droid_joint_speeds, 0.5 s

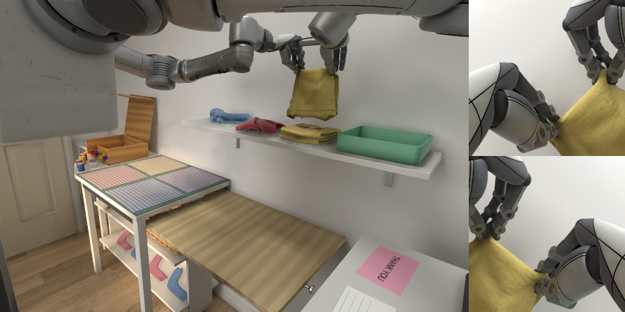R joints 65 67 -48 107 -146 42 -127, 746 -188 1328, 64 16 -75, 70 28 66, 0, tips 17 38 134, 27 54 136, 6 54 137, -11 51 131. L joints 70 25 -62 102 0 -74 71, 742 -80 1328, 65 -11 -75, -72 24 -66, 0, tips 17 -39 133, 25 -53 135, 7 -53 136, -11 -51 132. Torso joints 907. Base. Camera -69 -563 1299, 70 66 -29, 69 -72 2

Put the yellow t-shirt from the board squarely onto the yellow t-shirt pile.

[-0.07, -0.18, 0.03, -0.25, -0.30, -0.22, 0.01, 1.00, 0.000, 0.000, 0.000, 0.000, 0.000, 0.000, 0.000, 0.000, 0.000, 0.000, 0.000, 0.000, -0.02, -0.04, -0.05, -0.34, -0.26, 0.34, 0.11, 1.00, 0.000, 0.000, 0.000, 0.000, 0.000, 0.000, 0.000, 0.000, 0.000, 0.000, 0.000, 0.000, 0.000, 0.000, 0.000, 0.000]
